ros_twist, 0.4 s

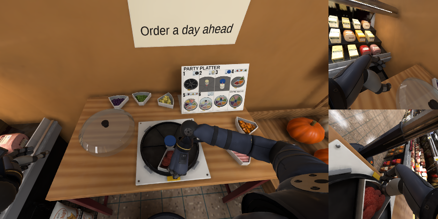R 326 -131 900, 19 31 -93, -95 29 -10, 0, tips 13 40 124, 24 51 125, 6 52 125, -10 43 56, -22 42 50. L 498 372 1046, 70 -33 -64, -42 -91 0, 52, tips 15 -13 124, 24 -80 125, 6 -80 125, -10 -40 66, -22 -39 60. Base. Head -17 47. Camera 126 -23 1545, 65 -20 -73, -29 -96 0

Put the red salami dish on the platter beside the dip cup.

right_twist: {linear: {x: 0.000, y: 0.000, z: 0.001}, angular: {x: 0.00, y: 0.00, z: 0.00}}
right_gripper: {position: 0.005}
right_thumb: {thumb_x: 0.001, thumb_y: -0.034, thumb_z: 0.010}
right_index: {index_x: 0.004, index_y: 0.021, index_z: 0.003}
right_middle: {middle_x: 0.001, middle_y: 0.022, middle_z: 0.005}
right_ring: {ring_x: 0.000, ring_y: 0.000, ring_z: 0.000}
right_little: {little_x: 0.000, little_y: 0.000, little_z: 0.000}
left_twist: {linear: {x: 0.000, y: 0.000, z: 0.000}, angular: {x: 0.00, y: 0.00, z: 0.00}}
left_gripper: {position: 0.052}
left_thumb: {thumb_x: 0.000, thumb_y: 0.000, thumb_z: 0.000}
left_index: {index_x: 0.000, index_y: 0.000, index_z: 0.000}
left_middle: {middle_x: 0.000, middle_y: 0.000, middle_z: 0.000}
left_ring: {ring_x: 0.000, ring_y: 0.000, ring_z: 0.000}
left_little: {little_x: 0.000, little_y: 0.000, little_z: 0.000}
cmd_vel: {linear: {x: 0.000, y: 0.000}, angular: {z: 0.000}}
head: {pan: 0.00, tilt: 0.00}
